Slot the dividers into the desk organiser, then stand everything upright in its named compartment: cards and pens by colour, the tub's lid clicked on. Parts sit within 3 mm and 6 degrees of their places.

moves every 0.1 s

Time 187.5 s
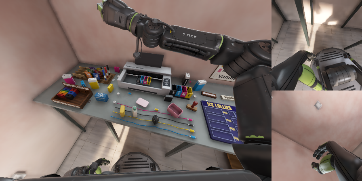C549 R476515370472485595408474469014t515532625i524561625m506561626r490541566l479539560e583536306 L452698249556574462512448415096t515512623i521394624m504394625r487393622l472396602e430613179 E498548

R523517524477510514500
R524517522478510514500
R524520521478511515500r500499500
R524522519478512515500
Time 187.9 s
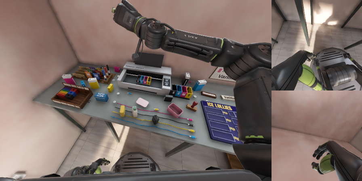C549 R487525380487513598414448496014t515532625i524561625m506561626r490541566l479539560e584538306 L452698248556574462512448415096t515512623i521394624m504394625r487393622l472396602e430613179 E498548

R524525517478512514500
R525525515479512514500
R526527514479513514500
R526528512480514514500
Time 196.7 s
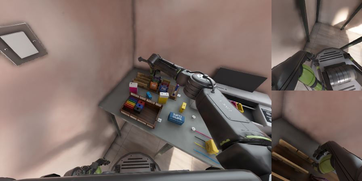C549 R538623399500600500548500588014t515532625i524561625m506561626r490540566l479539560e564568311 L452698248556574462512448415096t515512623i521394624m504394625r487393622l472396602e430613179 E498548

R500510500t500506500i500495500m500494500
R501504500t500505500i500494500m500494500
Rt500505500i500495500m500494500
Rt500509497i499496498m500496497r500500499
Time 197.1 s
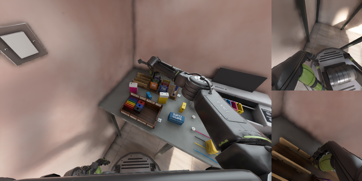C549 R538627400500600500548500588001t515537625i524554626m506554626r490540566l479539560e563570311 L452698248556574462512448415096t515512623i521394624m504394625r487393622l472396602e430613179 E498548

Rt503528487i497489494m499488492r500500497l500500498
Rt506543473i495481489m498481486
Rt507545469i494477487m498477485r500500497l500500497
R500497499t507544470i494476487r500500497
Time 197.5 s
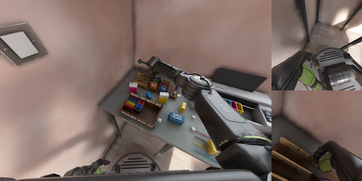C549 R538627400500600500548500588000t515542624i524554625m506554625r490540563l479539557e563570311 L452698248556574462512448415096t515512623i521394624m504394625r487393622l472396602e430613179 E498548

R500490499r500500497l501500497
R500481499m498476484r500500497
R500471498r500500497l500501498
R500465496r500500497l500500498
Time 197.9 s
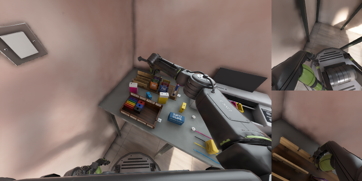C549 R538622400500600500548500588000t515542624i524554625m506554625r491540560l479539555e565567311 L452698248556574462512448415096t515512623i521394624m504394625r487393622l472396602e430613179 E498548

R499462492e512481501
R497463487r499501498l500501498e515479500
R495465479e519483498
R493470471500500500500
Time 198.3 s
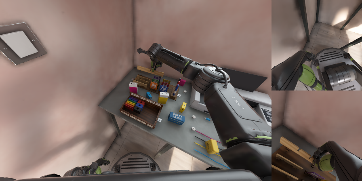C549 R537606396500600501548499588000t515542624i524554625m506554625r490540557l479540552e572558311 L452698248556574462512448415096t515512623i521394624m504394625r487393622l472396602e430613179 E498548

R490476463501500500500r500502499l500501499
R488484457
R487491453
R486497451500500500500
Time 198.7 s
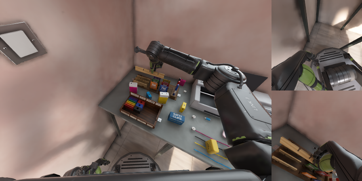C549 R531597377500600502548498588000t515542624i524554625m506554625r490542556l478542551e581557309 L452697248556574462512448415096t515512623i521394624m504394625r487393622l472396602e430613179 E498548

R485501449e513501495
R485502448500500500500
R486502449
R485503449500500501500e501493500
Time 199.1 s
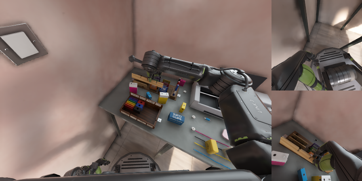C549 R525598355500600504548497588000t515542624i524554625m506554625r490542556l478542551e585559307 L452698248556574462512448415096t515512623i521394624m504394625r487393622l472396602e430613179 E498548

R485502449501500501500e498479502
R485503449e494472502
R485504450e487470504 Le500499501
R486508451e481470504
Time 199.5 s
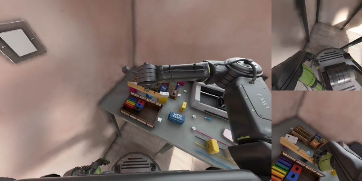C549 R518599334499600506548495588000t515542624i524554625m506554625r490542556l478542551e583548308 L452697249556574462512448415096t515512623i521394624m504394625r487393622l472396602e430613179 E498548

R486510456500500500500e476470505
R488518459e470476504
R490523467500500500500e469482504
R493528475e474496505
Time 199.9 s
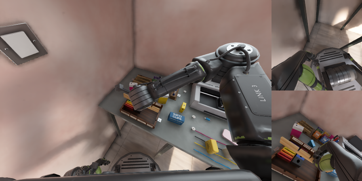C549 R513607317499600507548494588000t515542624i524554625m506554625r490542556l478542551e571538310 L452698249556574462512448415096t515512623i521394624m504394625r487393622l472396602e430613180 E498548

R496525486e484507505
R499519494
R501510499
R501503500
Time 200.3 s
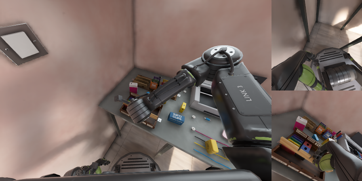C549 R512615313499600507548495588000t515542624i524554625m506554625r490542556l478542551e566541311 L452698248556574462512448415096t515512623i521394624m504394625r487393622l472396602e430613179 E498548

hold
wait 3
R501500501
hold
R500500501
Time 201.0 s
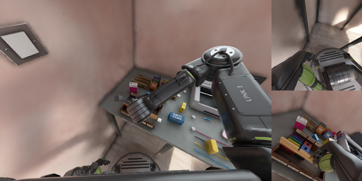C549 R512615313499600506548495588000t515542624i524554625m506554625r490542556l478542551e566541311 L452698249556574462512448415096t515512623i521394624m504394625r487393622l472396602e430613180 E498548

hold
hold
R501503500503500500500
R500507500505499500500t508543471r500501499
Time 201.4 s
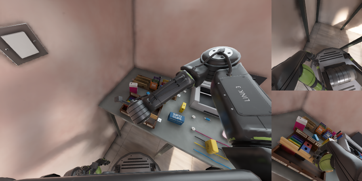C549 R512617313499600509548492588000t515542624i524554625m506554625r490542556l478542551e566542312 L452698249556574462512448415096t515512623i521394624m504394625r487393622l472396602e430613180 E498548

R500508500
R500507500
R501505500
R501504501
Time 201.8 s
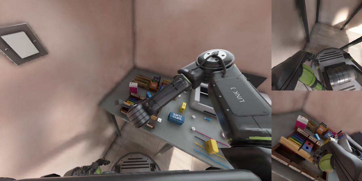C549 R512619313499599511547491588000t515542624i524554625m506554625r490543556l478542551e564544312 L452698249556574462512448415096t515512623i521394624m504394625r487393622l472396602e430613180 E498548

R501503500
R501502499
R501502499
R502502499
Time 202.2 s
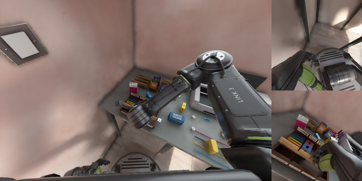C549 R512621313499599511547491588000t515542624i524554625m506554625r490543556l478542551e564545312 L452698249556574462512448415096t515512623i521394624m504394625r487393622l472396602e430613180 E498548

R503503500
R503503500
R502503499
R501503498
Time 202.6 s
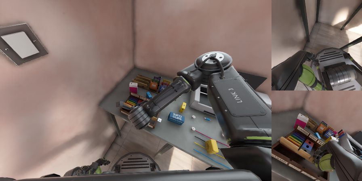C549 R513622313499599511547491588000t516542624i524554625m506554625r490543556l478542551e564546312 L452698249556574462512448415096t515512623i521394624m504394625r487393622l472396602e430613180 E498548

R501504499
R501506501500500499500
R501507501499500498500
R500506501
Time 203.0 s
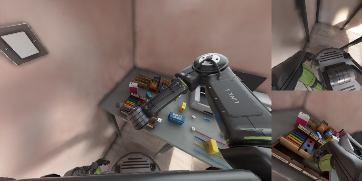C549 R512624313501599510547490588000t516542624i524554625m506554625r490543556l478542551e563548313 L452698249556574462512448415096t515512623i521394624m504394625r487393622l472396602e430613180 E498548

R500506501499500499500
R500506501
R500504500
hold
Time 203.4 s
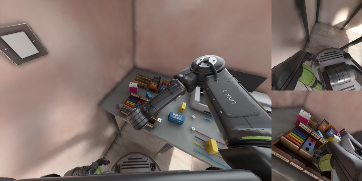C549 R512627313502600509547491588000t516542624i524554625m506554625r490543556l478542551e562549313 L452698249556574462512448415096t515512623i521394624m504394625r487393622l472396602e430613180 E498548

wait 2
R500500501t503524489i497487495m499487493
Rt501500500i500499500m500499500
Rt500498500i500502500m500502500
R501499500t500497500i500504500m500504500
R501491500t500495500i500506500m500506500r500499502l500499501e499490499
